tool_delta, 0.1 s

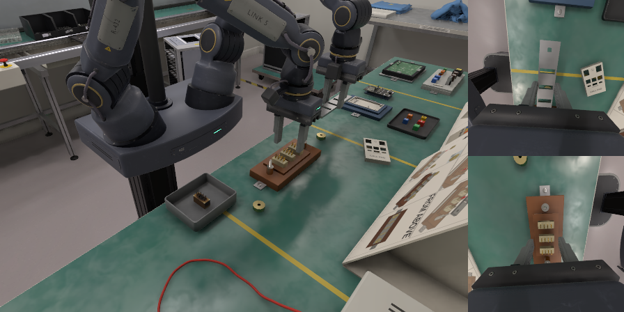R 131 387 591, 0 100 0, -76 0 64, 50. L 277 364 762, 0 100 0, 73 0 -69, 33. Base. Camera 461, 0 59 81, 100 0 0

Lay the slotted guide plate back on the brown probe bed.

R531493485500500461496 L478501500500500500487 B500500500
